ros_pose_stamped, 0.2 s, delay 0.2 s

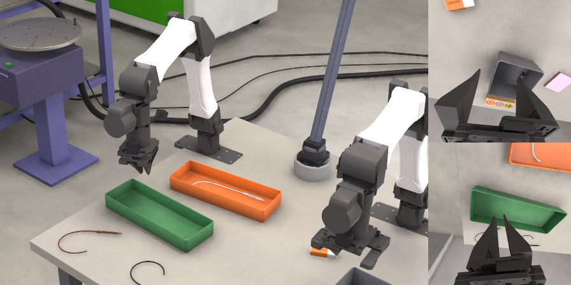R 373 -275 105, 8 5 -100, -35 94 2, 16. L 397 294 114, 3 -1 -100, 0 100 -1, 75. Camera 1510 680 1055, -72 -48 -51, -56 83 1
right_pose: {position: {x: 0.3731, y: -0.2749, z: 0.1047}, orientation: {x: -0.180, y: 0.983, z: 0.016, w: 0.046}}
right_gripper: {position: 0.0161}
left_pose: {position: {x: 0.3968, y: 0.2936, z: 0.1140}, orientation: {x: -0.002, y: 1.000, z: -0.003, w: 0.016}}
left_gripper: {position: 0.0750}

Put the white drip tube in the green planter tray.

right_pose: {position: {x: 0.3153, y: -0.2350, z: 0.0839}, orientation: {x: -0.449, y: 0.890, z: 0.011, w: 0.085}}
